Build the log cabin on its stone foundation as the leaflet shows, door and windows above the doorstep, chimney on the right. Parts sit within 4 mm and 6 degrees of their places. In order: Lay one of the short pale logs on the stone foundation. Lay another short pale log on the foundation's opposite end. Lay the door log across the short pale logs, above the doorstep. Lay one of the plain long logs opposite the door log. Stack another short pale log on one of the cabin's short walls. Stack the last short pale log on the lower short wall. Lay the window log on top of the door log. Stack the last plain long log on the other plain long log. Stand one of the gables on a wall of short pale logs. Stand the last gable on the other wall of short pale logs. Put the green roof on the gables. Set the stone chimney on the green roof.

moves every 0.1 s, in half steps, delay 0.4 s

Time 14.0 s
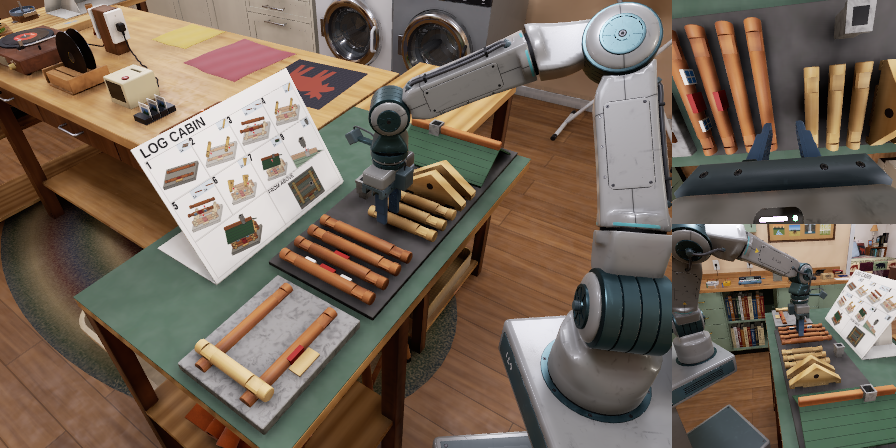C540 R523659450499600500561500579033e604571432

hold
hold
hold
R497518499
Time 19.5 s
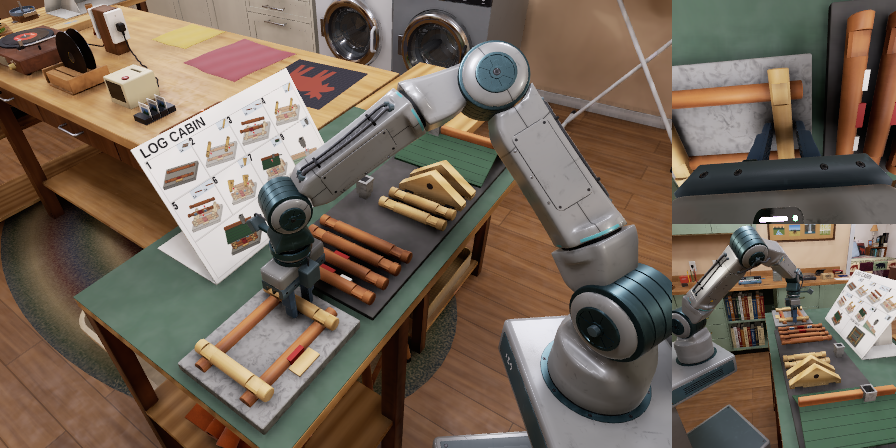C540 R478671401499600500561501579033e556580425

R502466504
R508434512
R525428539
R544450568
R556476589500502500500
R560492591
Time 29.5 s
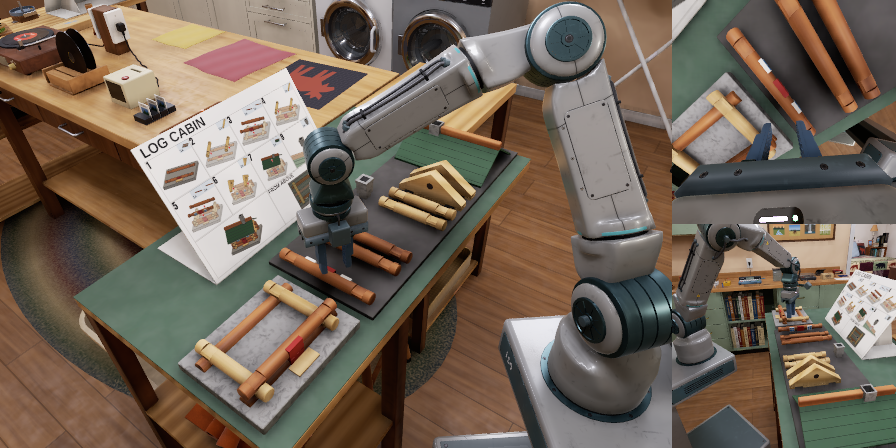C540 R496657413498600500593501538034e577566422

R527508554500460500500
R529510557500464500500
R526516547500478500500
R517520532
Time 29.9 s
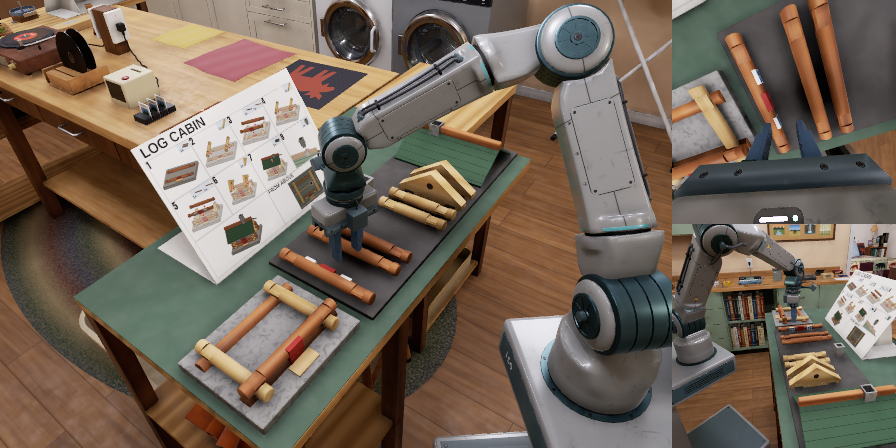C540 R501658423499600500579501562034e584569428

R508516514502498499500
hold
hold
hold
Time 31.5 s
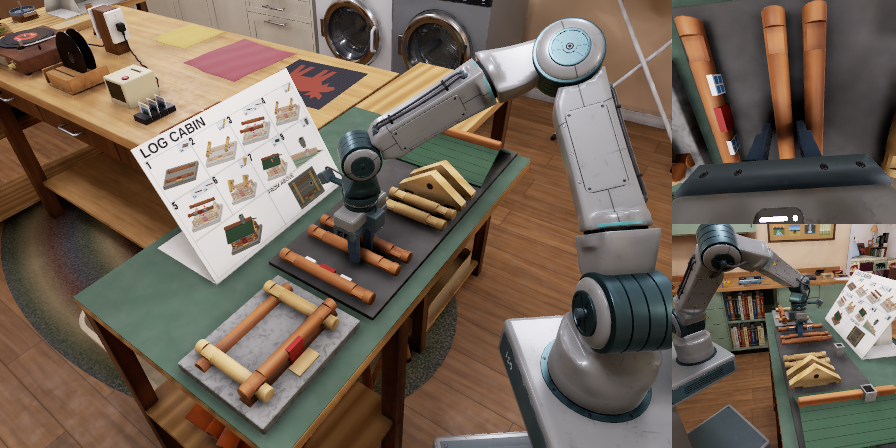C540 R507673435499600501561500579034e587578438

R500500500500500500466
hold
hold
hold
hold
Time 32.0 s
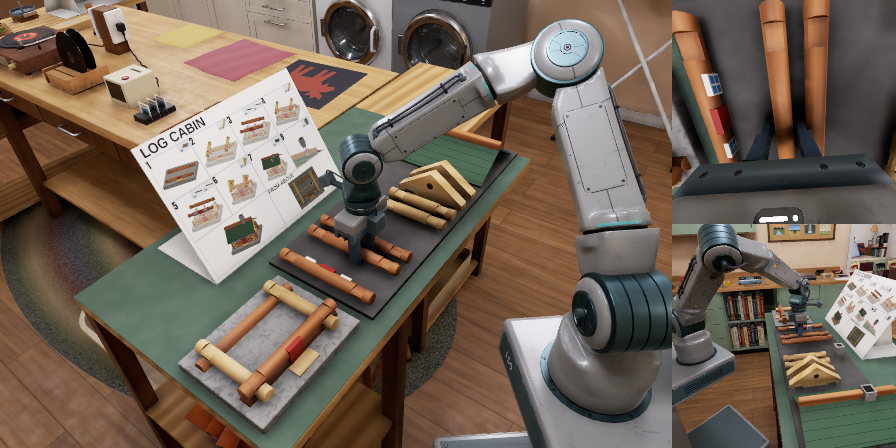C540 R507674435499600501561500579034e587578438

hold
R494466496500504500500
R487434491500508500500
R475430479500520500500
R465452468500532500500
R455472464500540500500
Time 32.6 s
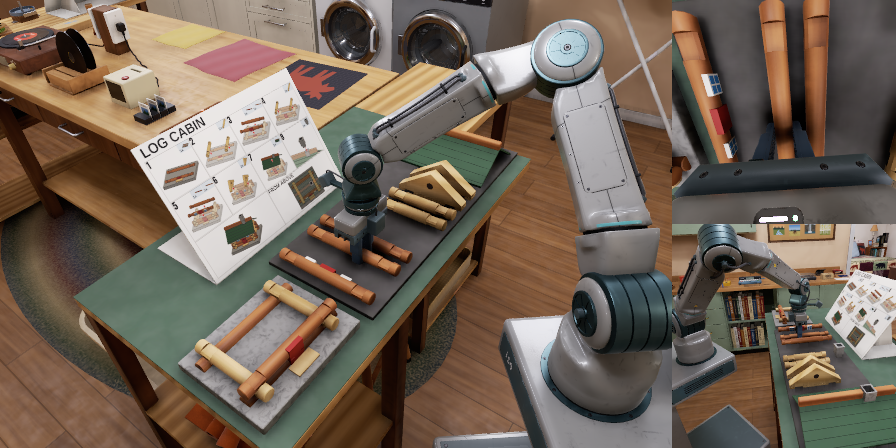C540 R507674435499600501561500579023e587577437

R453478460500542500500
R453484460500540500500
R453486460500540500500
R453490460498540501500
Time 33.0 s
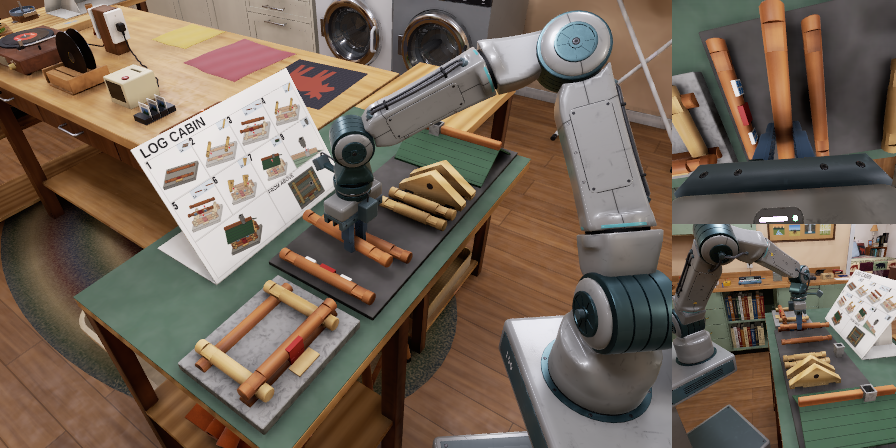C540 R502662430499600501574500568023e583572431

R453490460499540503500
R454492462501540502500
R453492460500540500500
R450494459500540500500
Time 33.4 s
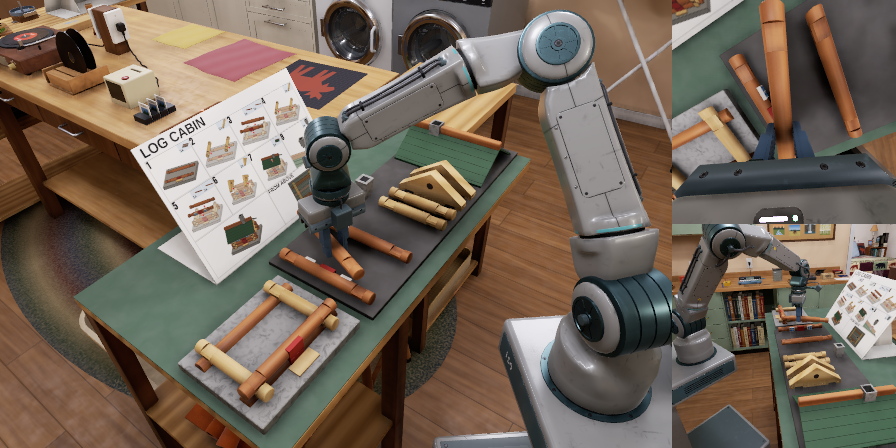C540 R493659423499600501588500547023e576571427

R451496461500540500500
R453494460500538500500
R453494460500538500500
R452494458501540502500
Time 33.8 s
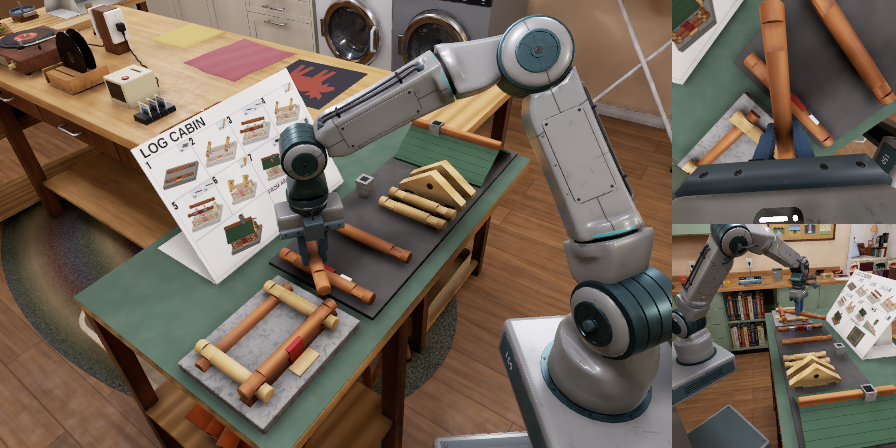C540 R484657415499600501598501521023e567570422

R452496458501540502500
R452496458500540500500
R453496460500540500500e453528489
R451498461500540500500e453530489
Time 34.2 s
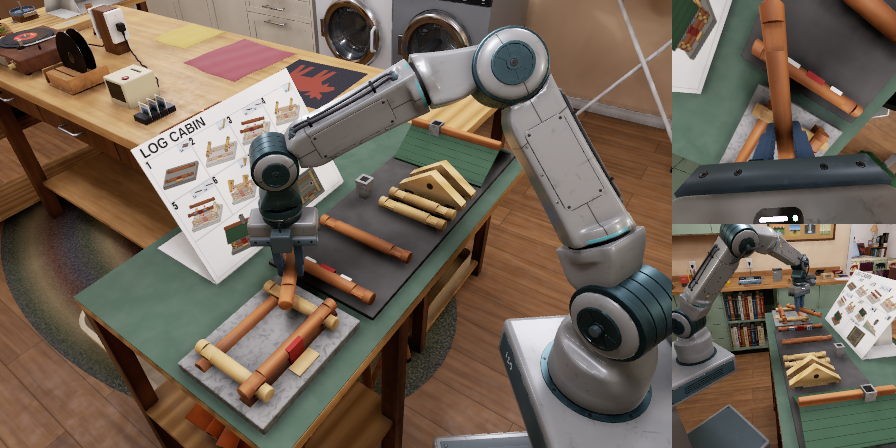C540 R473656406499600501599501489023e555572416

R451500461501538502500e453532489
R449506455501536502500e449534484
R449514455500532500500
R463524467500522500500
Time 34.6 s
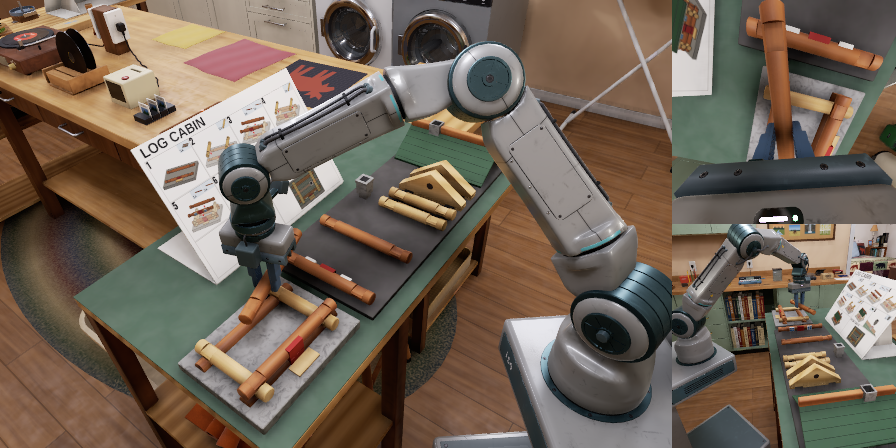C540 R463655397499600501592501462023e546577412

R477532480
R491522491
R497510497
hold
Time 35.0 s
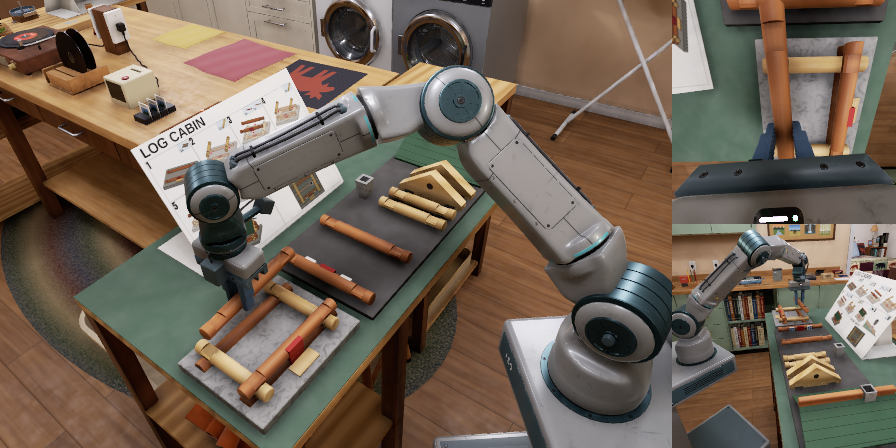C540 R454656390499600501582501443023e538582410

hold
R503512501
R503524501
R502530499499500498500
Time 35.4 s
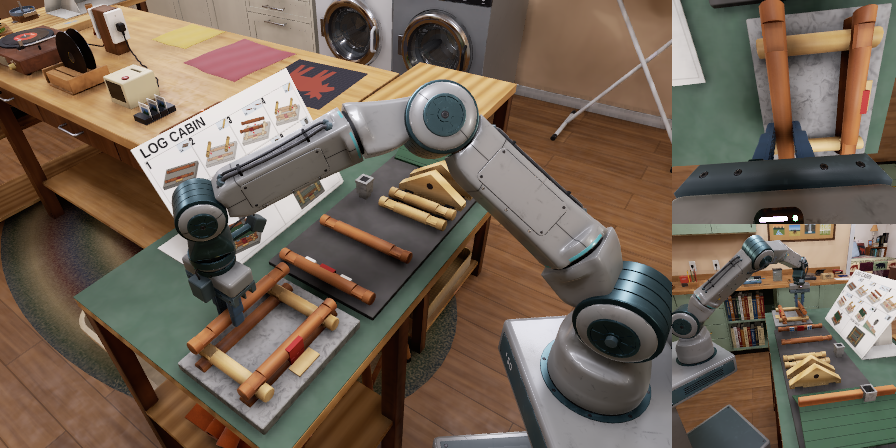C540 R451660387499600501579501439023e535585408

R500526500
R500520500
R502516499
hold
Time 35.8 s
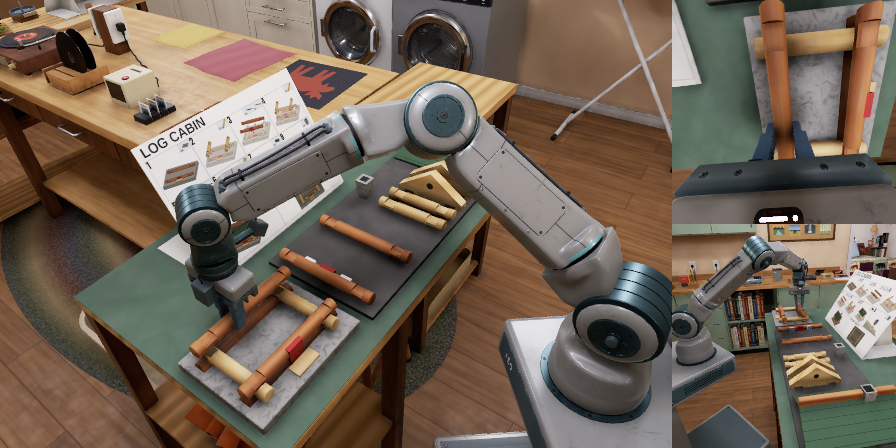C540 R451663387499600501579501439023e535585409

R500504500
hold
hold
R500500500500500500510
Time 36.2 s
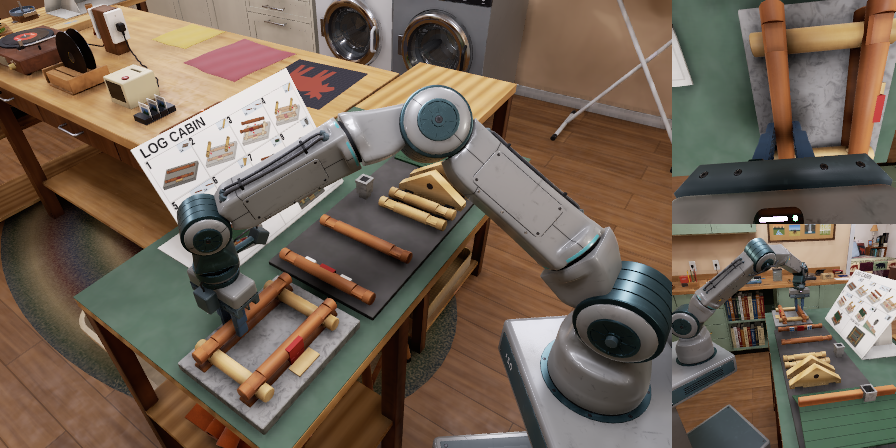C540 R451667387500600500579500439023e533587409

hold
hold
hold
hold
hold
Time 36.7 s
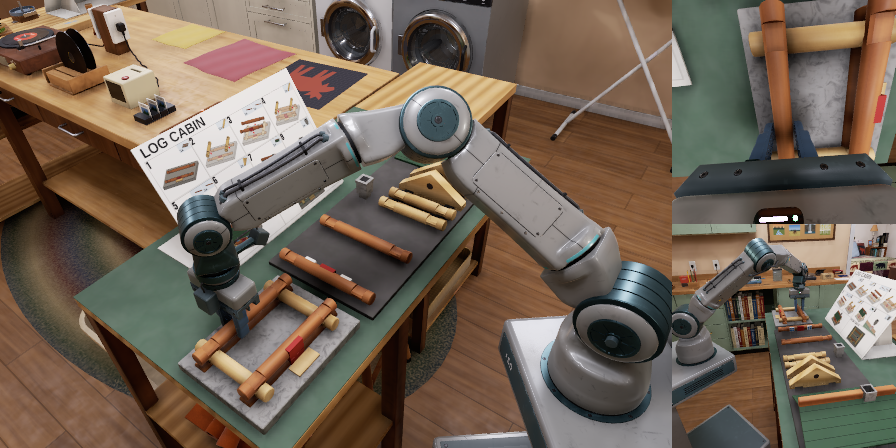C540 R451667387500600500579500439033e533588409

R505466506500498500500
R514434516500492500500
R536430536500480500500
R558456555500468500500
R571478569499462498500
R574488570499460498500
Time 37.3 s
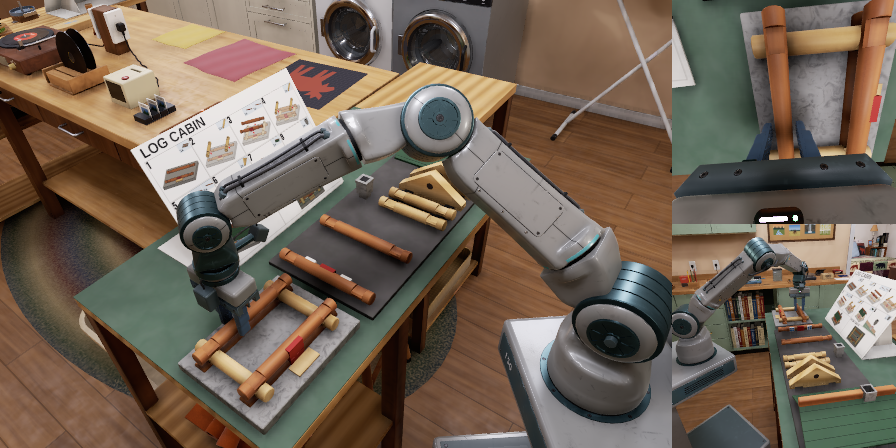C540 R452661388500600500581500441033e536585409

R573496568500460500500
R573500568498458501500
R576500569500458500500
R574504570499460498500
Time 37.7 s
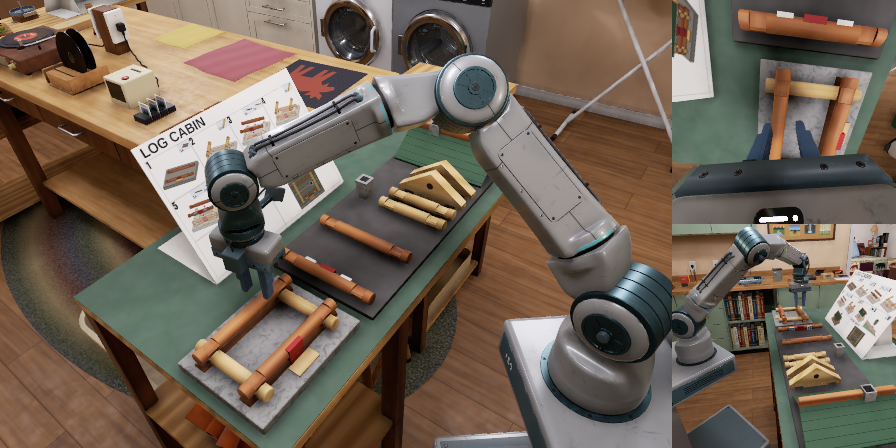C540 R464655399500600501591501459033e546579415

R573504568499460498500
R573504568499460498500
R573504568500460500500
R573504568500460500500
